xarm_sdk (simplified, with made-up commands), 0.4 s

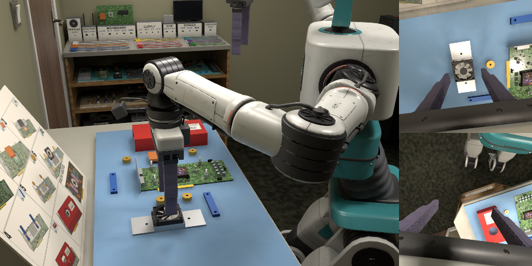R 339 -155 1126, 0 0 -100, 0 100 0, 128. L 385 393 925, 0 0 -100, 47 -89 0, 75. Base. Camera 137 1061 1393, 24 -88 -41, -97 -26 0
right.set_servo_cartesian([338.7, -155.2, 1125.8, -180.0, 0.0, 180.0])
right.set_gripper_position(850)
left.set_servo_cartesian([384.8, 393.4, 925.4, 179.8, -0.2, 27.7])
left.set_gripper_position(501)
base.move(0.0, 0.0, 0.0)

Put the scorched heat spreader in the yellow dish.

right.set_servo_cartesian([338.9, -155.3, 1125.8, -180.0, 0.0, 180.0])
left.set_servo_cartesian([398.6, 326.4, 932.1, 179.9, 0.0, 27.7])
left.set_gripper_position(406)
base.move(-0.1, 0.0, 0.0)
